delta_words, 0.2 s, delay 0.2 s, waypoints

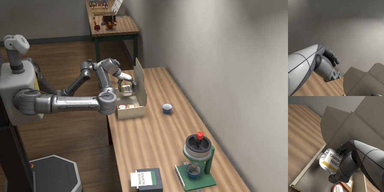R -112 920 1499, 0 100 0, 97 0 25, 71, tips 12 7 134, 25 96 135, 7 95 135, -11 95 131. L -192 832 1676, 91 16 -38, -40 23 -88, 25, tips 15 -30 134, 25 -71 135, 7 -72 136, -11 -72 131. Base. Camera 1832, 1 55 84, 100 -1 0

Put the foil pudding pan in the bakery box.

R right 1 down 61 tipaway 0 close 15t496512499i499496500m500495500r499498500 L right 0 cw 1 tipleft 1 close 1t500500500i500500500m500500500r500500500 B500500500
